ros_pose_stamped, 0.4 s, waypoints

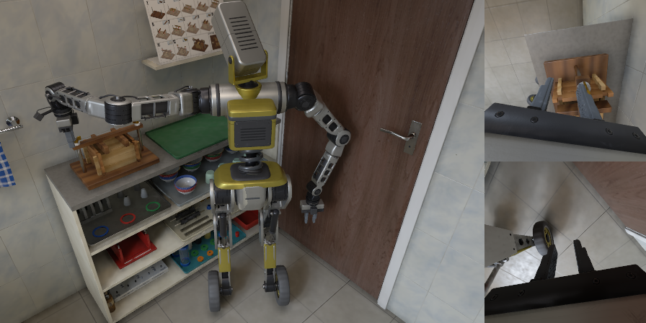R 81 -330 465, 0 0 -100, 0 -100 0, 30. L 29 700 1023, 0 0 -100, 97 25 0, 42. Base. Camera -1274 152 1743, 83 -8 -55, -10 -100 0
right_pose: {position: {x: 0.0812, y: -0.3295, z: 0.4654}, orientation: {x: 1.000, y: 0.000, z: 0.001, w: 0.000}}
right_gripper: {position: 0.0301}
left_pose: {position: {x: 0.0291, y: 0.7003, z: 1.0233}, orientation: {x: 0.614, y: 0.789, z: 0.000, w: 0.002}}
left_gripper: {position: 0.0416}
base: {forward: 0.0000, left: 0.0000, turn_left: 0.000}

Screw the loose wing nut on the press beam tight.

right_pose: {position: {x: 0.0812, y: -0.3294, z: 0.4656}, orientation: {x: 1.000, y: 0.000, z: 0.001, w: 0.000}}
left_pose: {position: {x: 0.0561, y: 0.7040, z: 1.0227}, orientation: {x: 0.485, y: 0.875, z: 0.001, w: 0.001}}
left_gripper: {position: 0.0418}
base: {forward: -0.0001, left: 0.0001, turn_left: 0.000}
